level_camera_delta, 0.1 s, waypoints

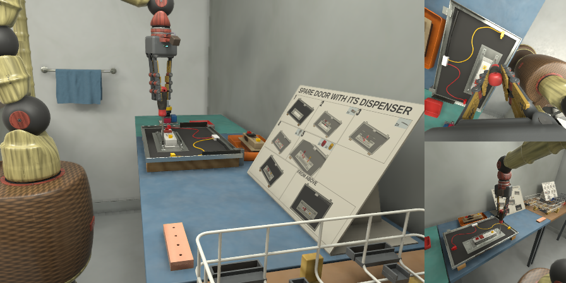R -162 112 1044, 0 100 0, -74 0 -67, 30. Camera 301, 1 25 97, 100 -2 0

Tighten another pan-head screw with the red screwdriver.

R499505500500529500470
